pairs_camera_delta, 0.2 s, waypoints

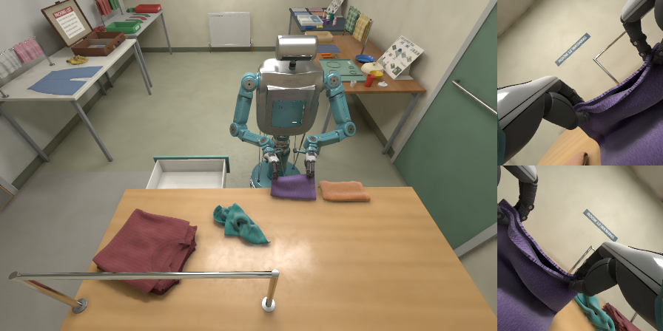R 142 61 1173, 9 100 -4, 7 -5 -100, 1, tips 14 31 125, 19 47 124, 5 48 126. L 311 58 1174, -9 99 -5, 8 6 100, 2, tips 16 -38 123, 21 -56 125, 4 -55 124. Base. Camera 1793, -1 -70 -72

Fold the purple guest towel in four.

R: position x=-1 y=+3 z=-22 rotation rx=+3.0 ry=-0.4 rz=+0.3 grip=-1 thumb thumb_x=+3 thumb_y=+24 thumb_z=-8 index index_x=+1 index_y=-13 index_z=-6 middle middle_x=+0 middle_y=-7 middle_z=-4 | L: position x=+0 y=+3 z=-24 rotation rx=+3.0 ry=-0.1 rz=-0.7 grip=-2 thumb thumb_x=+1 thumb_y=-15 thumb_z=-6 index index_x=-1 index_y=+11 index_z=-4 middle middle_x=+0 middle_y=+3 middle_z=-2 | base forward=+0 left=+0 turn_left=+0.0
